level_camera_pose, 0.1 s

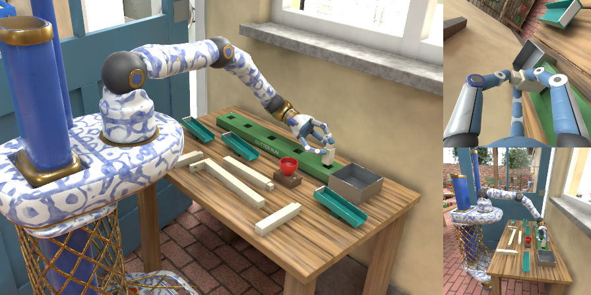R 354 688 1262, 65 28 -70, -19 96 20, 28, tips 0 -21 146, 21 12 146, -18 11 146. Base. Camera 800, 1 48 88, 100 -1 0
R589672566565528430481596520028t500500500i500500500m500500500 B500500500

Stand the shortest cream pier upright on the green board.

R589673566565528430481596520013t500504499i488496496m511498496
